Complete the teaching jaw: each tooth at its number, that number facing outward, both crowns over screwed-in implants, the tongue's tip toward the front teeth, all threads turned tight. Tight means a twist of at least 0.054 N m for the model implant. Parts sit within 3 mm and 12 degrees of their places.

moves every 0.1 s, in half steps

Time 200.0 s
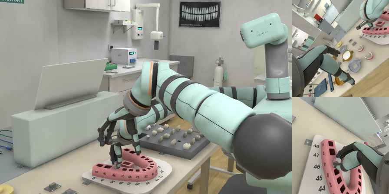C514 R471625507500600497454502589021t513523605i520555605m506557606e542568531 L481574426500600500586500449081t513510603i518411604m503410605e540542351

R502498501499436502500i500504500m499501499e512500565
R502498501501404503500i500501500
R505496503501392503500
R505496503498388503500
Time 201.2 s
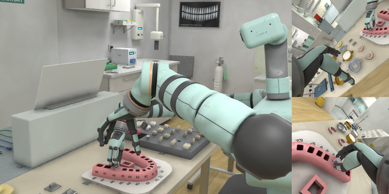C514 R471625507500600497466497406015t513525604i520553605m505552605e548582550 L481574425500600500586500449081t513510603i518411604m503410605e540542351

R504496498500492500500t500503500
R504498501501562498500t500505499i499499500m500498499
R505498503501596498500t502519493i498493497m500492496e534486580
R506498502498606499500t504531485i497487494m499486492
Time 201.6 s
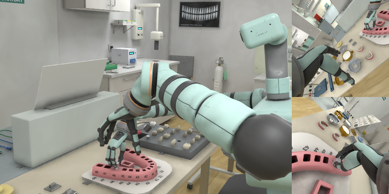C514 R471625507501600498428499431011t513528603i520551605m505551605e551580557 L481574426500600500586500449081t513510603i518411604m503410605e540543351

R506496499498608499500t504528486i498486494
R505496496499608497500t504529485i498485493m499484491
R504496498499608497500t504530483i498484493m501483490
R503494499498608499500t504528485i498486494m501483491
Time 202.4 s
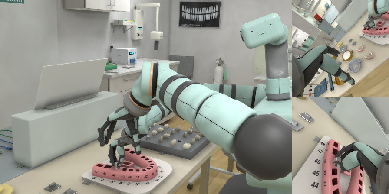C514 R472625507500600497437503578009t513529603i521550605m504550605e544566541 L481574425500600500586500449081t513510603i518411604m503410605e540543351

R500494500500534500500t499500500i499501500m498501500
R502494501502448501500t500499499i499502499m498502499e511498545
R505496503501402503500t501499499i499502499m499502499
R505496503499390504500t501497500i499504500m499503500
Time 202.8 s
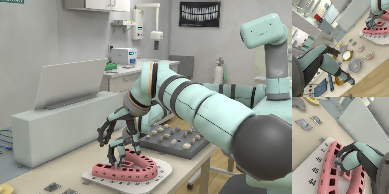C514 R472625507500600497413502549013t513527603i520553604m501552604e545566545 L481574426500600500586500449081t513510603i518411604m503410605e539542351

R502496501499390504500t500498500m499503500
R500496500499390504500t499498500m499501500
R503496499499388504500t500497500m501501500
R502496501499390504500t500498502i500502501m504502501
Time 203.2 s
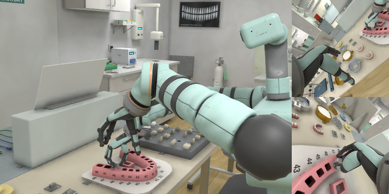C514 R472625506501600498405500468018t513524603i520555604m501554604e552572560 L481574425500600500586500449081t513510603i518411604m503410605e540543351

R499496504499390504500t500501502i500498501m505498501
R499496504499392504500
R502496501498396503500t500504500i500496500m502496500
R500496500499400502500t500504499i500499500m500499500
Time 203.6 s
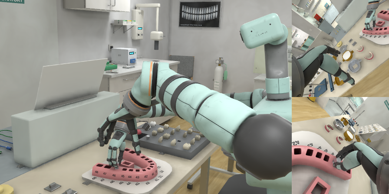C514 R471625507500600497458498409014t513526605i520553605m506553605e550581553 L481574426500600500586500449081t513510603i518411604m503410605e540543351

R502498497499446502500t501516495i499493498m499493497
R507498497500526500500t503526489i498488495m499489494
R506496502501580498500t504531485i498485494m499487493
R507498500501600498500t504529486i498487495m500491496e529468569
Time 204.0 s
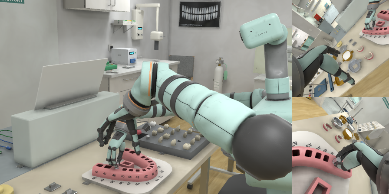C514 R471625507500600498437499422008t511530603i520551604m504549603e550581555 L481574426500600500586500449081t513510603i518411604m503410605e540543351

R507496497499606497500t505526487
R506496494497606498500t506524489i498487495
R504498493498606499500t506520492i498489496m500492497
R503496495499608497500t506517494i499492498m500494498
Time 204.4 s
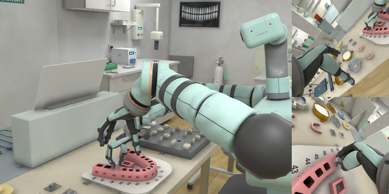C514 R472625507501600498400500492008t510530603i520551605m505549604e551569559 L481574426500600500586500449081t513510603i518411604m503410605e540542351

R503496495499608497500t506513495i498494498m500496498
R503496495498610499500t505509497i499496499m500498499
R501496496500610500500t503505499i499497499m500499500
R499496497501610498500t500502500i500499500m500499500e469486391
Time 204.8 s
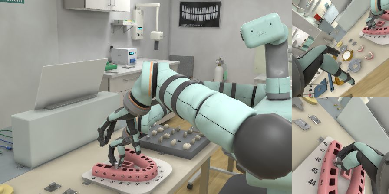C514 R472625507500600496427503568010t511529604i520552605m505549604e545563544 L481574425500600500586500449081t513510603i518411604m503410605e540542351

R501496498501600498500t499500500i501500500m500501500
R501494498503560499500t500500499i500501500m500502500
Rt501499500i500502500m500502500
Rt501498500i500503500m500502500
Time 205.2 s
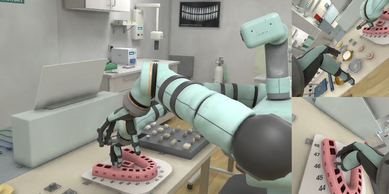C514 R472625507501600497456503590013t510527604i520554605m505552604e542563530 L481575425500600500586500449081t513510603i518411604m503410605e540542351

Rt501493500i500505500m500505500
Rt502492500i500504500m500506501
Rt502494500i500502500m500504501
Rt501498501
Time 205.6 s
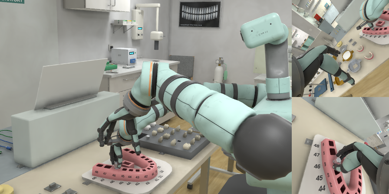C514 R471625507500600497456503590025t512520604i520558605m505557605e541563530 L481574425500600500586500449081t513510603i518411604m503410605e540542351

R502498501
hold
R502496501t501501500
hold
hold
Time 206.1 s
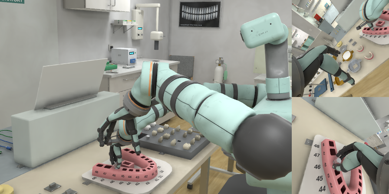C514 R471625507500600497456503590024t513521605i520558605m505557605e541563529 L481574425500600500586500449081t513510603i518411604m503410605e540542351

R504496501499472502500
R504498501501428503500
R503498502501400503500
R503498502498390503500
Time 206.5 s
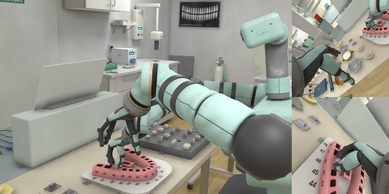C514 R471625507500600498415501552024t513521605i520558605m505557605e544563543 L481574425500600500586500449081t513510603i518411604m503410605e540542351

R504498501498390503500
R504498501498390503500e532528571
R502496501498392503500
R502496501499394504500
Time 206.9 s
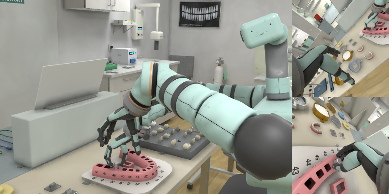C514 R471625506501600498404500473024t513521605i520558605m505557605e551569558 L481574425500600500586500449081t513510603i518411604m503410605e540543351

R502496501499394504500t500505500i500495500m500495500
R501496503498394503500
R502496501498396503500t500505500i499495500m500495500
R502498501498402503500t500505498m500498499
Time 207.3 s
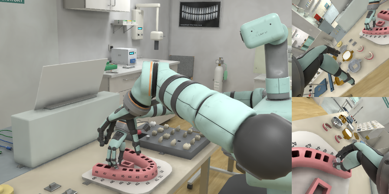C514 R471625507500600498452498412015t513525605i520553605m505552605e550579555 L481574426500600500586500449081t513510603i518411604m503410605e540542351

R503498499499424502500t501517494i498493498m500494497
R504498498498492499500t503528488i498486495m499487494
R504496498501560498500t504533483i498483493m499485493
R506496499501592498500t505534482i498483493e531478577
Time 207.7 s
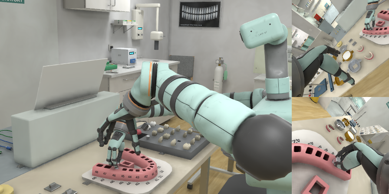C514 R471625507500600499444499417006t512529604i521550605m504546603e549580552 L481574426500600500586500449081t513510603i518411604m503410605e540542351

R507496497498604499500t505531483i497484493m500491495
R506496494497606498500t505526488i496487495m501493497
R503496492497604498500t506517493i496490496m501503502
R503496492497606498500t506510497i497493498m501506504
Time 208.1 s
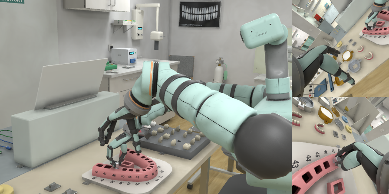C514 R472626508501600498402500481003t510531603i521552605m504542601e551567560 L482574426500600500586500449081t513510603i518411604m503410605e540543351

R501496491499608497500t505506498i498494498m501509504
R498496492499610497500t505504499i498495498m501509504
R498496492500610500500t502502499i499497499m501506502
R497496493501612498500t501502500i500499500m500501501e468484393
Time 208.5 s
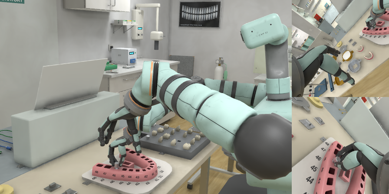C514 R472626507500600497420502560008t510529604i521552605m505546603e545561546 L482574426500600500586500449081t513510603i518411604m503410605e540543351

R497496493501610498500t500501500i501500500m500497499
R499494494502552501500t501501500i500501500m500498499
R498496496501464503500t502500500i500502500m500499499
R498498499499408504500t502499499i500503500m500500498
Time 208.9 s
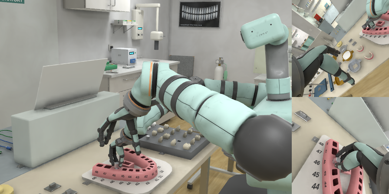C514 R472626507500600497427502569010t508527604i521553605m504547603e543560537 L481574425500600500586500449081t513510603i518411604m503410605e539543351

R499496497499392504500t503498500i500504500m500501499
R501496496499390504500t504494500i500505500m500508501e531522585
R502496494499390504500t505493500i499503500m501510502
R504496498501392503500t503495500i499501500m501511502
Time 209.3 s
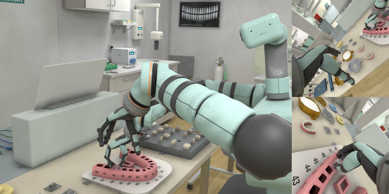C514 R471626506501600498400500492022t513522604i521558605m504555604e549564555 L481575425500600500586500449081t513510603i518411604m503410605e540543351

R505498503501394503500t501498501m502507502
R503498507498396503500t500504501i499495500m501498501
R500498507498394503500i500495500m500496501
R501498503498396503500t500506500i500495500m500495500
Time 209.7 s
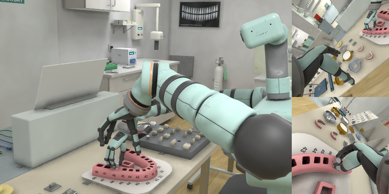C514 R471625507500600498436499423019t513524605i520554605m505556606e551575558 L481574426500600500586500449081t513510603i518411604m503410605e540543351

R501498498499402502500t500505500i500496500m500495500
R504496498499424502500t500506498i499497499m500497499
R506496499500492500500t501519493i498490497m499491496
R504498501503558499500t503532484i497485494m499486493
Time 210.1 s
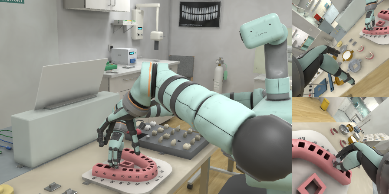C514 R471626507500600498460498408011t513527604i519551605m505550603e547580548 L481575425500600500586500449081t513510603i518411604m503410605e540543351

R506498502501592498500t504534483i498485494m499487493e531472577
R506496499499604497500i498484493m500491496
R506496494498604499500t507528486
R504496493498600499500t508524489i497487495m500493497
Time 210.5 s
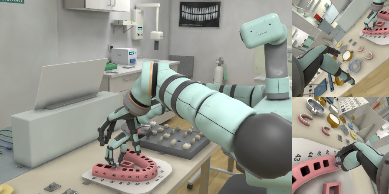C514 R471626507500600498407499462006t508530603i521549604m505548603e552568560 L481574426500600500586500449081t513510603i518411604m503410605e540543351

R504496493499602497500t509517493i497492497m500495498
R504496493499606497500t509512496i498494498m500498499
R503496495499608497500t510508498i499496499m500499500
R501496496499610497500t509505499i499497499m500501501
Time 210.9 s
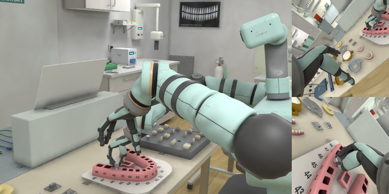C514 R472626507500600496409502540008t510529604i521551605m505549603e547559550 L481574426500600500586500449081t513510603i518411604m503410605e540543351

R501496496502610497500t504503499i499498499e468486393
R499496497502610497500t498501499i500499500m501500500
R499496497504586498500t497501499i500500499m500501500
R501496498503540499500t498500500i500501500m500502500
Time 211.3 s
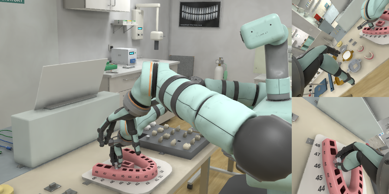C514 R471626507500600497455503589011t508528603i520551605m505551604e542558529 L481575425500600500586500449081t513510603i518411604m503410605e540543351

Rt500499500i500502500m500502500
Rt500498500i500503500m500502500
Rt502493500i500505500m500507501
R503496499502476501500t503494500m500508501
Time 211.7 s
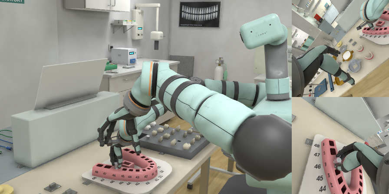C514 R471626506500600497454503589019t509524604i520555605m505555604e541558528 L481574425500600500586500449081t513510603i518411604m503410605e540543351

R502496501501432503500t504496501m500505502
R503498502499402502500m500501501
R505498503499392502500e526508599
R503496502499390504500
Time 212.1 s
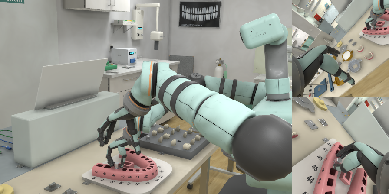C514 R471626506501600497407501536024t512521604i520557605m505558605e545558545 L481574426500600500586500449081t513510603i518411604m503410605e540543351

R503496499499390504500
R502496501498392503500
R501496503498396503500
R501498503499400504500t500505500i500497500m500496500
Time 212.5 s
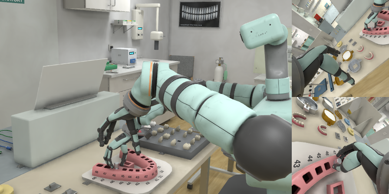C514 R471626507501600498410500457024t512521604i520557605m505558605e551566559 L481574425500600500586500449081t513510603i518411604m503410605e540543351

R501498503499400504500i500496500m500495500
R501496503499398502500t500505500
R502498501499402502500t501500500i500496500m500496500
R503498499498412503500t501507498i499498500m500498499
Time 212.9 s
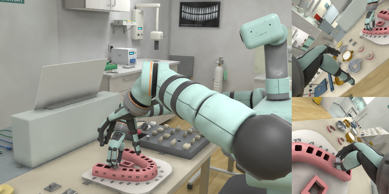C514 R471626507500600498463498407015t513525605i520553605m505552605e548578552 L481574426500600500586500449081t513510603i518411604m503410605e540543351

R504498498497470501500t502520492i498492497m500492496
R506498499499544497500t504533484i497485494m499485492e518492545
R507498500502586497500t505537480i497483493m499484492
R507496497501602498500t506536480i498484493
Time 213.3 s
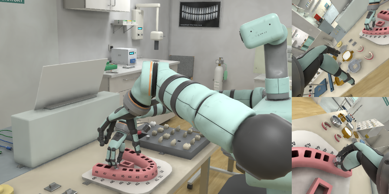C514 R471626507500600499434499425006t511530603i518551605m503546602e550576555 L482574426500600500586500449081t513510603i518411604m503410605e540543351

R506496494498606499500t507533481m501489494
R504498493497602498500t506529485i499486494m502491495
R503496492497602498500t507522490i497489496m501500501
R505496489499604497500t505514495i497493498m500504503
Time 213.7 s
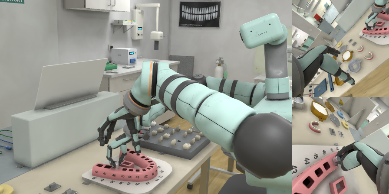C514 R471626508501600497400500494003t510531603i521551605m505542601e550560557 L481574426500600500586500449081t513510603i518411604m503410605e540543351

R502496489499608497500t504509498i498496499m500505503
R499496490499610497500t503505499i498497499m500506503e468474407
R498496492501612498500t502503499i499498499m500504501e469486394
R496496495501610498500t501501499i500499500m501500500
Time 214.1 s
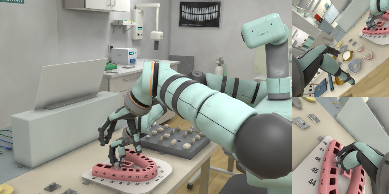C514 R472626507501600496428503570006t510530604i520553605m504544601e544554539 L482574426500600500586500449081t513510603i518411604m503410605e540543351

R496496495502582501500t500500499i501500500m500499500
R496496495502500504500t501500499i500501500m500501500
R495496497501426503500t501499500i500502500m500502500e511490560
R497498498499396504500t501498500i500503500m500503500
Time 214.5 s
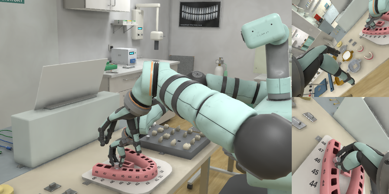C514 R472626507501600497420502559008t510528603i521554605m504543601e543554537 L482574426500600500586500449081t513510603i518411604m503410605e539543351

R498496496499390504500t501493500i500506500m501510502
R500496493499388504500t502492501i500504500m501515504
R500496493499390504500t502494501i499501500m502518505
R502496497499398504500t502497501m502514503
